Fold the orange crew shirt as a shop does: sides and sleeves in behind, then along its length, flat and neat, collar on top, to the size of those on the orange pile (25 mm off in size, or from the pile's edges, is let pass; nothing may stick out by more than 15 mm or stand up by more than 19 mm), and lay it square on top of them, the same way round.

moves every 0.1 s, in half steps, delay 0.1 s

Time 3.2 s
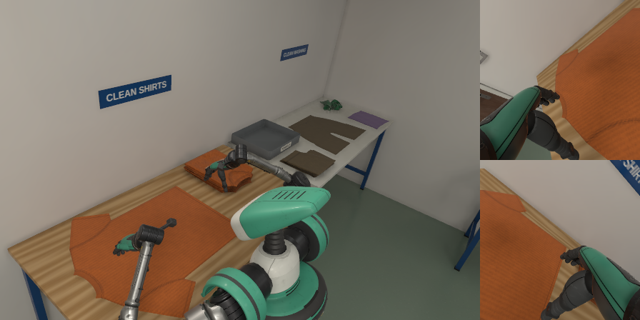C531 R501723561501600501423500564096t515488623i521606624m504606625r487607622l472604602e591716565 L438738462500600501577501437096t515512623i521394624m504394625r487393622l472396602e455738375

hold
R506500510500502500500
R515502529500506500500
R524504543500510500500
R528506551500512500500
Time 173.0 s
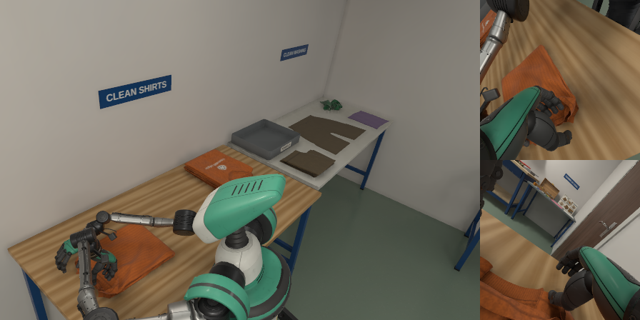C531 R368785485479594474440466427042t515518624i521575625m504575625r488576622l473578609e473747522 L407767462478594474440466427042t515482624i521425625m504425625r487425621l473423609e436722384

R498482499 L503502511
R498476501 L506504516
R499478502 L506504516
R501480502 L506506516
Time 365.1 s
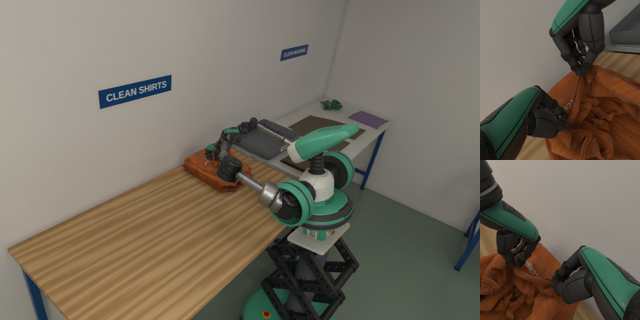C531 R507749699473596495406474521000t516538622i521545624m506547625r487547622l472549609e622734681 L498759678499599516555514418000t516462625i522448626m503448626r488452621l473451609e514702564

L501500498
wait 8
R505498497 L501494498
R510496494 L501488496500502500500
R512494493 L502482494502502501500
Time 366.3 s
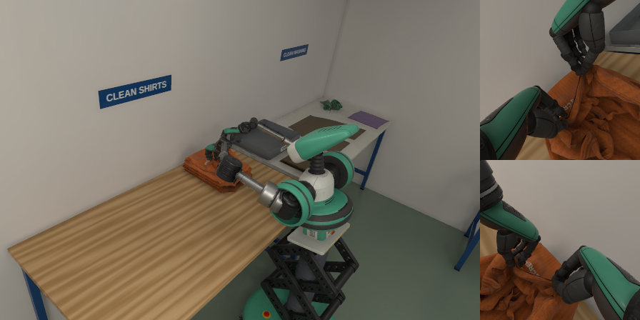C531 R508749698473596495406474521000t516538622i521545624m506547625r487547622l472549609e622734681 L498758677499599516555514418000t516462625i522448626m503448626r488452621l473451609e514702564

R513494491 L502482494502502501500
R515496491 L502480492502502501500e499486489
R515496489 L504480491502504501500
R518496488 L504478491503504503500
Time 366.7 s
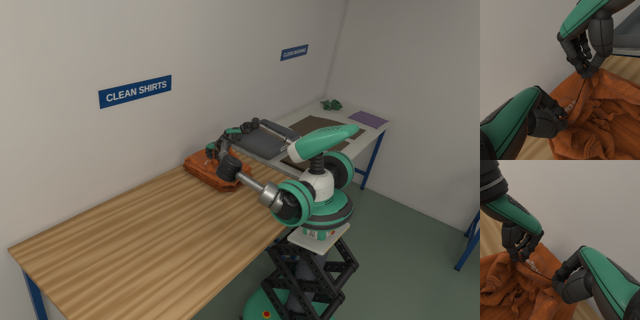C531 R510748697473596495406474521000t516538622i521545624m506547625r487547622l472549609e625734682 L498755676499598518554515417000t516462625i522448626m503448626r488452621l473451609e513701562

R518498486 L505478489503504503500
R518498486 L504480486506504502500
R518498486 L506480485506504502500
R518498488 L506482485506504502500
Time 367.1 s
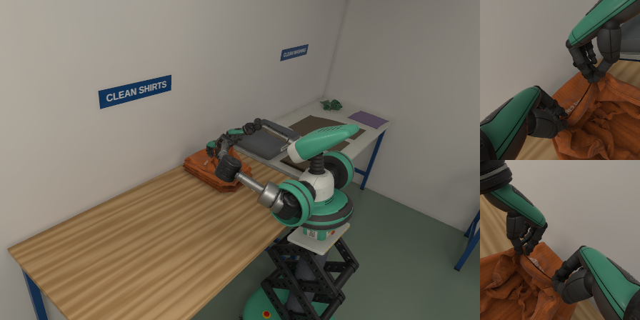C531 R514747694473596495406474521000t516538622i521545624m506547625r487547622l472549609e628735683 L499751674498598521551519416000t516462625i522448626m503448626r488452621l473451609e512698558

R516500488 L506484485504504501500
R515500489 L505488487504504501500
R513500491 L505488487504504501500
R512500493 L505488489504504501500
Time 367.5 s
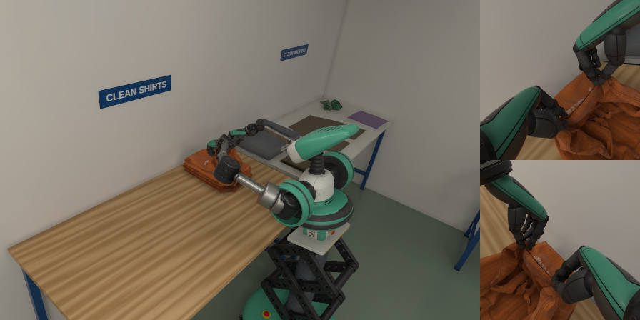C531 R517747692473596495406474521000t516538622i521545624m506547625r487547622l472549609e632736684 L500748671497597524548522415000t516462625i522448626m503448626r488452621l473451609e511697553

R510498492 L505490489504504501500
R507498496
hold
hold
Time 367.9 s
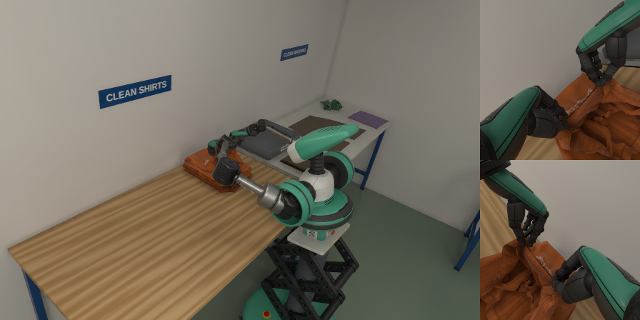C531 R519747691473596495406474521000t516538622i521545624m506547625r487547622l472549609e634737684 L501746670497596526546524415000t516462625i522448626m503448626r488452621l473451609e510697550

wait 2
R507502496 L505502495
R513506491 L512504493
R518508488 L515506491
R520508489 L515508489e500494492
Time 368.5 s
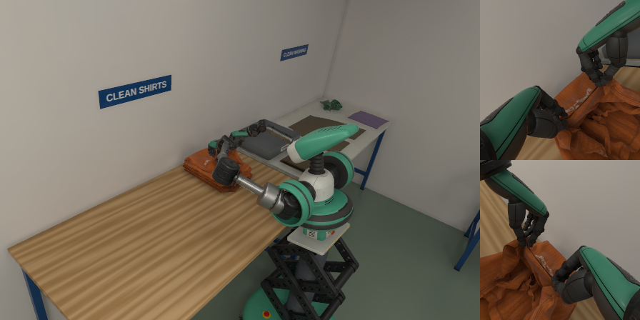C531 R520748690473596495406474521000t516538622i521545624m506547625r487547622l472549609e635737684 L502747669498596526547524415000t516462625i522448626m503448626r488452621l473451609e510697550

R522510487 L515512489e500494492
R522514485 L520514489e500494492
R524516486 L520514489e498502493
R525518484e531504502 L520516487e498502493
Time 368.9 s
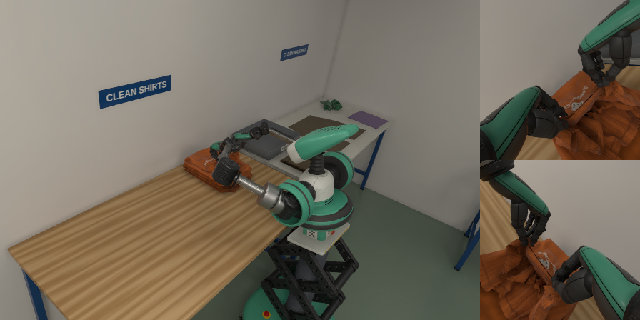C531 R524750687473596495406474521000t516538622i521545624m506547625r487547622l472549609e640739685 L505749667497596526547524415000t516462625i522448626m503448626r488452621l473451609e510696548

R524522486 L520520487
R522518487 L520518489
R520524487501502498500 L518524488
R518522488 L515522491
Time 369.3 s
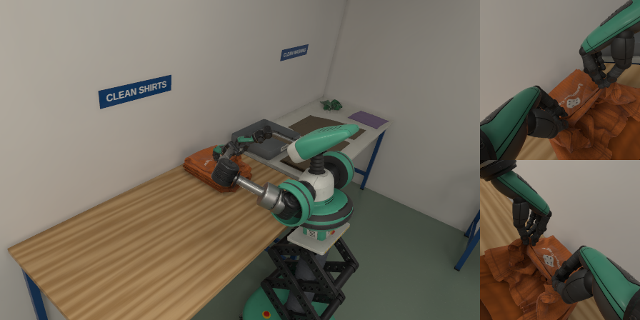C531 R529754684473596495406474521000t516538622i521545624m506547625r487547622l472549609e646740685 L509753665497596526547525415000t516462625i522448626m503448626r488452621l473451609e509697547

R515520489 L512518493
R515520491499500498500 L512516493
R512518493 L510514494
R508516494501502498500 L508514494
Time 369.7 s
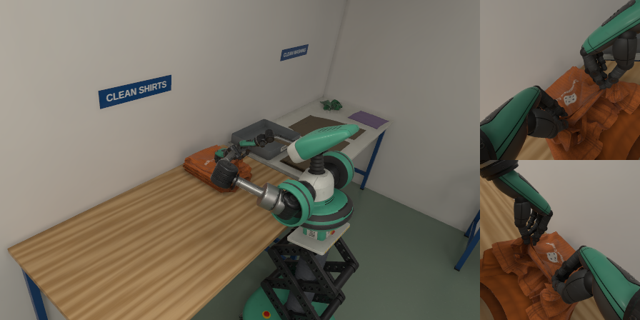C531 R532759682473596495406475522000t516538622i521545624m506547625r487547622l472549609e649741685 L512757663497596526547525415000t516462625i522448626m503448626r488452621l473451609e509699546

R505510497
R502502499
hold
hold
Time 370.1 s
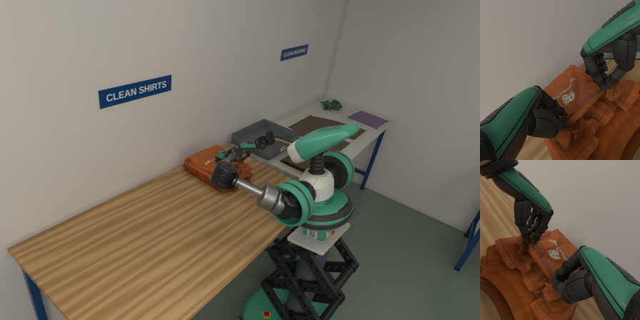C531 R533761681474596496406476523000t516538622i521545624m506547625r487547622l472549609e651742685 L513759663497596527547525415000t516462625i522448626m503448626r488452621l473451609e508699546

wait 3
R504500499 L503502497
R507504496 L508504494
R510506492 L511506490
R511508490 L511506488
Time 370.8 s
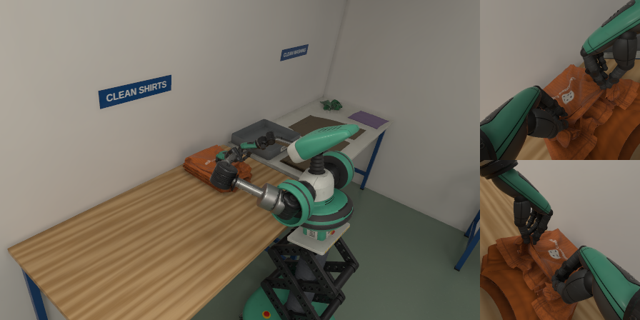C531 R534761681474596496406476523000t516538622i521545624m506547625r487547622l472549609e651742685 L513759662497596527546525415000t516462625i522448626m503448626r488452621l473451609e508700546

R513510491 L511510488
R513512491 L511512488
R512512493 L513514489e499500496
R512514493 L513514489
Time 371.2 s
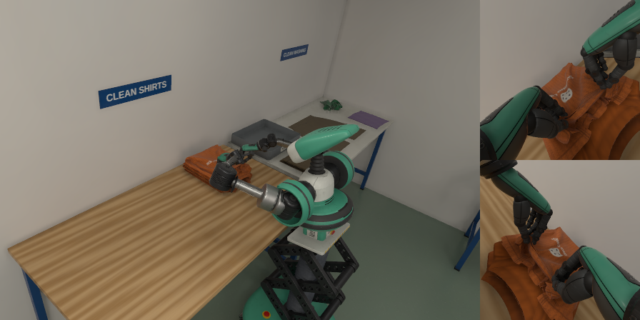C531 R536764679474596496406475523000t516538622i521545624m506547625r487547622l472549609e654742684 L516761660497596527547525415000t516462625i522448626m503448626r488452621l473451609e508701544

R510516492 L511514488
R510518492 L509516490
R507516496 L506516491
R507514496 L508516494498500499500
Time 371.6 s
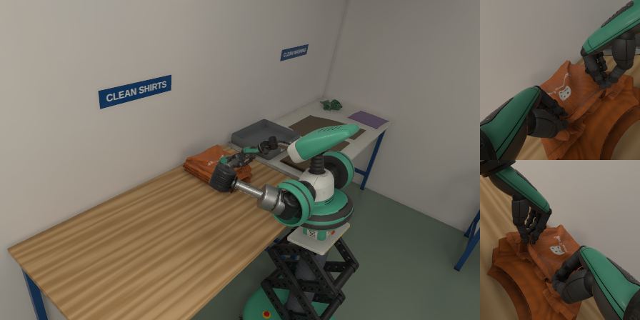C531 R538767678474596496406475523000t516538622i521545624m506547625r487547622l472549609e656743684 L518765658497596527546525415000t516462625i522448626m503448626r488453621l473451609e507702544

R505512497 L506514493
R505510497 L503512495
R502506499
L501502498
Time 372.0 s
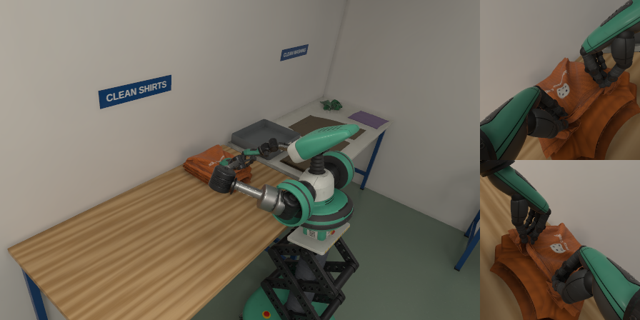C531 R539769677474596496406475522000t516538622i521546624m506547625r487547622l472549609e658744684 L519767657497596526547524415000t516462625i522448626m503448626r488453621l473451609e507703544

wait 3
R499500502 L498500501
R497500505 L495500503
R494500507 L495500505
R492500506 L492500506
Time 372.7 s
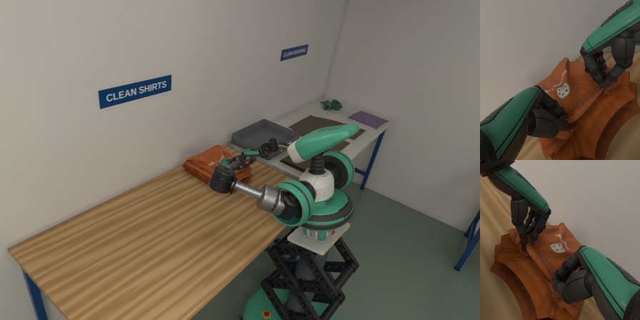C531 R539770677474596496406476523000t516538622i521546624m506547625r487547622l472549609e658744683 L518768657497596526547524415000t516462625i522448626m503448626r488453621l473451609e507703544

R492500506 L490500506
R492502508 L490502508
R492502508 L490502508
R492500506 L492500506
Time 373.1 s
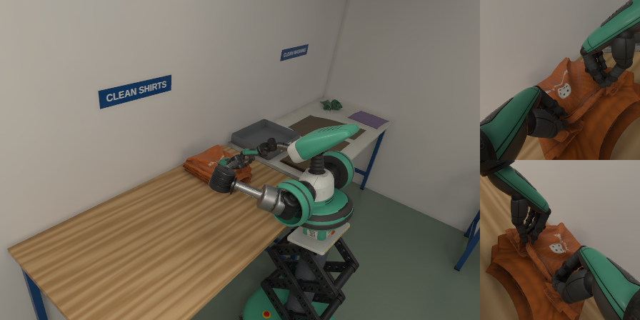C531 R537770679474596496406476522000t516538622i521546624m506547625r487547622l472549609e656744683 L517768659497597526547524415000t516462625i522448626m503448626r488453621l473451609e507704545

R494500507 L493500504
R495500505 L493500504
R497500503
hold
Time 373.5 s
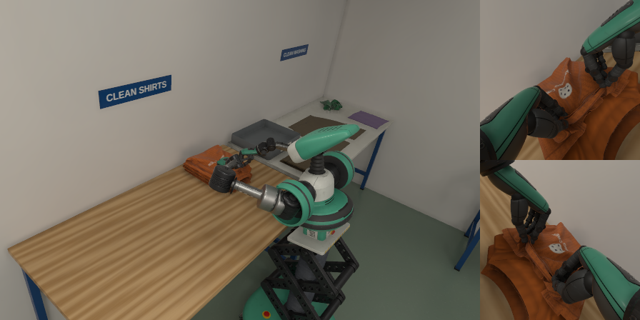C531 R536770680474596495406476522000t516538622i521546624m506547625r487547622l472549609e654744683 L515768660498597526547524415000t516462625i522448626m503448626r488453621l473451609e507704545

hold
R497498503 L498498501
R494498507 L493498504e503492505
R490498508 L490498508
R489500510 L487500509
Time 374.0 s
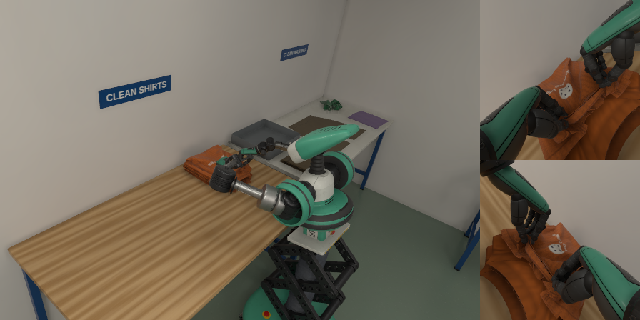C531 R535770681474596496406476522000t516538622i521546624m506547625r487547622l472549609e654745684 L515768661497596526547524415000t516462625i522448626m503448626r488453621l473451609e507704546

R487498509 L487498511
R489498512 L487498509
R489498510 L490498508
R492498508 L492500506
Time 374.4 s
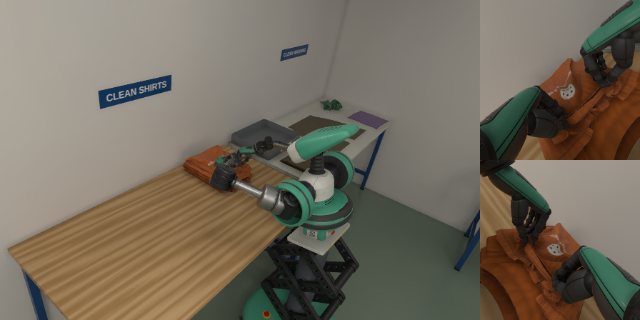C531 R532770683474596496406476522000t516538622i521546624m506547625r487547622l472549609e651745684 L512767663498597526547524415000t516462625i522448626m503448626r488453621l473451609e508703547

L495500505
hold
hold
R500500500
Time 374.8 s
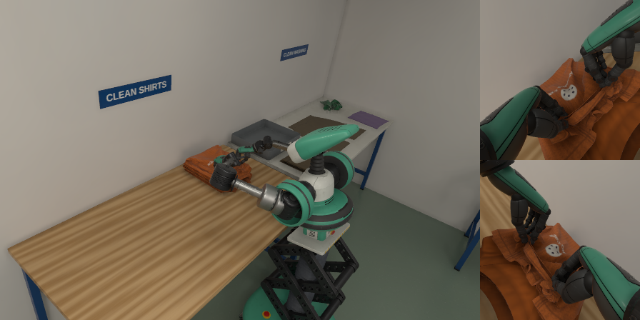C531 R531770684474596496406476522000t516538622i521546624m506547625r487547622l472549609e650745684 L511767664498597526547524415000t516462625i522448626m503448626r488453621l473451609e508703548

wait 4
R502498501t502520491i498488494m499493496r500502501l500502500 L501498498t503468485i497519491m501507496r500498501l499499501
R504498499t501503499i500507502m498510501r499513502l496512503 L501498496t501489495i499501499m500492500r498484503l496487503
R504498499499500498500t500478502i502530503m498530502r498530503l498533502 L502498494t499521500i500475501m500475501r498467502l498471502
R504500499t500465502i502543501m500538500r498539499l500536499 L502498494t500536500i500462500m501465500r500465500l501463498
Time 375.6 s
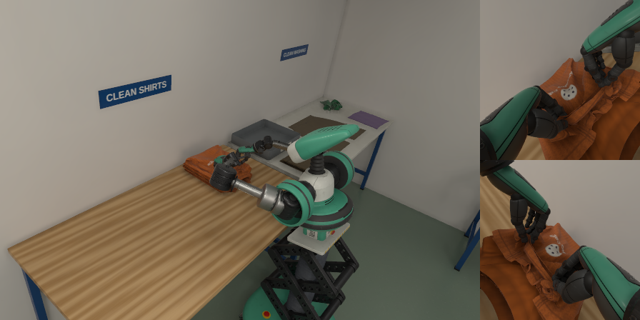C531 R532769684474596496406476522000t515539622i521550625m504552626r486555623l469557612e650745684 L511767663498597526547524415001t516460624i521445627m503443626r486443623l470443612e508703548

R505498497t499464501i499531500r501528498 L503498495499500498500t499540499i499470498m501471499r501478498l502475497
R507498498i498518498r502514498l502511497 L505498495t500521498i499483497r502490498l501487497
R509498498501500498500t499493500m500508499r502506499l502506498 L506498493498500499500t500506499r501492499l502494498
R509498498 L506498493498500499500i500498500
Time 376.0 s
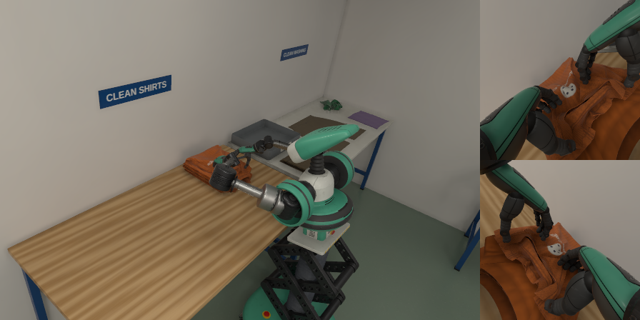C531 R533769683475597495405477523071t515502624i521588626m504587626r487589622l471589609e651745684 L512767662498597525547523415073t515498624i521410625m504410625r487414622l471411609e508703547

R507498496499500498500t500501501 L504498493l501497499
R507498498 L504498493498500499500t500499500
R507498498 L503498495498500499500
R507498498501500498500 L503498495
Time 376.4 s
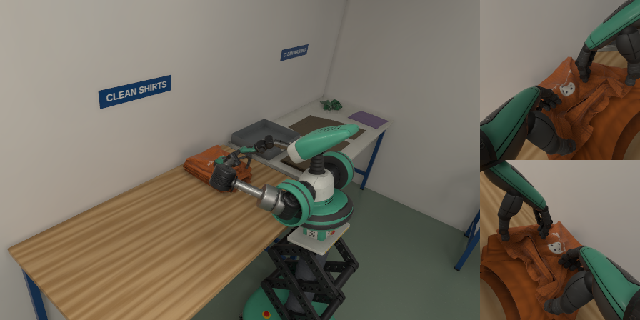C531 R534769683477597495405478523073t515502625i521590626m504591625r487591622l472592608e652744684 L513767660499597524547522414073t515497624i521409625m504409625r488409622l472407608e508703546

R505498497 L503498495
R504496499 L503496495498500499500
R506488502501500498500 L503488497
R508480502501502496500 L503480495496500499500
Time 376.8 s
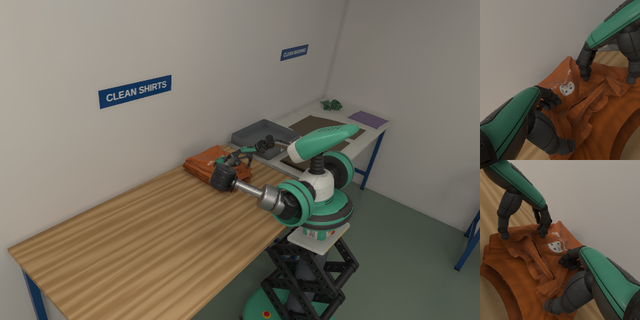C531 R535769683477597495405479523073t515502625i521590626m504591625r487591622l472592608e653744684 L513766659499597523547521414073t515497624i521410625m504409625r488409622l472407608e508702545

R509472504502502494500 L502474492494498498500e504476499
R509470504500502494500 L500472492494498498500e505476497
R511468507500504494500e497486503 L500470492494498500500e507476496
R513468505502504494500e498480508 L499468489494498500500
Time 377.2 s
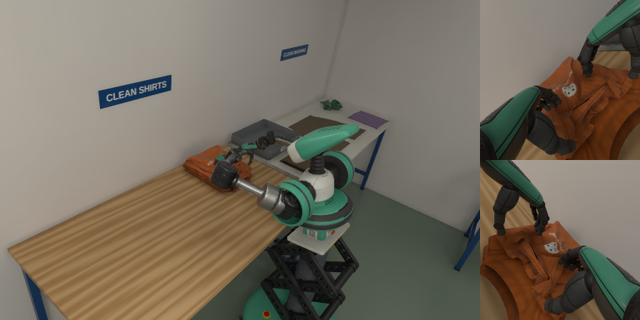C531 R537763684481598496405483524073t515502625i521590626m504591625r487591622l472592608e652741685 L513762658499598520548518414073t515497624i521410625m504409625r488409622l472407608e508698545

R516468508502504492500 L500470485492498500500
R517460513502504492500 L498464485494498498500
R521458514500504492500 L497460481492498500500
R525458515502502492500 L495460478492500500500
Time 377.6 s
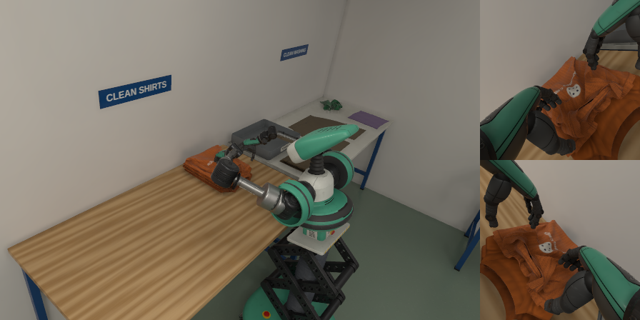C531 R540756686486599497405487527073t515502625i521590626m504591625r487591622l472592608e652738686 L513755655499599515550513414073t515497624i521410625m504409625r488409622l472407608e509695543

R527458517502502492500 L494460476492500500500e506478483
R526458519502504492500 L492462473492498498500e506478477
R527460522500504492500 L491462471492498498500
R529462522500504492500 L491464471492500500500
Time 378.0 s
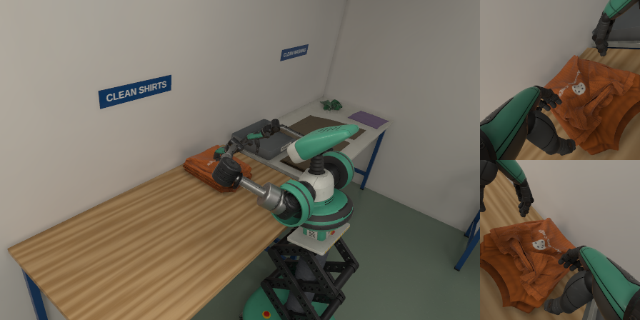C531 R546748690491600499405492529073t515502625i521590626m504591625r487591622l472592608e652734687 L512747650500600509551508414073t515497624i521410625m504409625r488409622l472407608e510691539

R529464522502502492500 L489466470492500500500
R527466522502502494500 L489470470
R526468521502502494500 L487472472494498498500
R526472521500502494500 L489474472494500500500
